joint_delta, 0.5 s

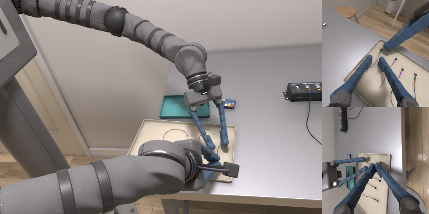R joints 69 45 -89 77 -81 41 7, 676 -180 41, 37 60 -71, 7 -78 -62, 0. L joints 66 8 -80 53 -98 49 -53, 692 -110 34, 24 -67 -70, -94 -34 0, 21. Camera 663 -581 548, -18 77 -61, 98 10 -15

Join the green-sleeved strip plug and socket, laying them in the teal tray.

R484449518409528519433500 L493496497497489482525500
